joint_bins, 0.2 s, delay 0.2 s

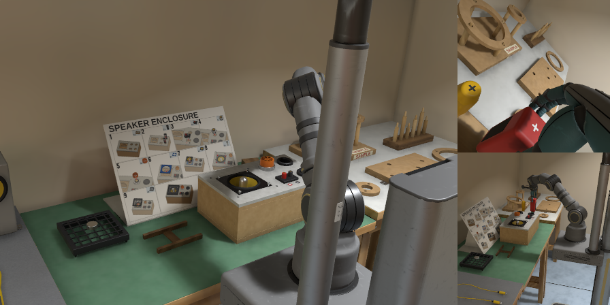R joints 15 42 -38 71 -4 48 52, 453 -414 215, 0 0 -100, -1 -100 0, 62, tips 12 2 104, 20 76 106, 6 77 105. Torso joints 577. Base. Camera -491 657 729, 75 -54 -38, -57 -82 5

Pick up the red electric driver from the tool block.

128 128 128 128 128 127 128 195 128 128 128 128 128 128 128 128 128 128 128 128 128
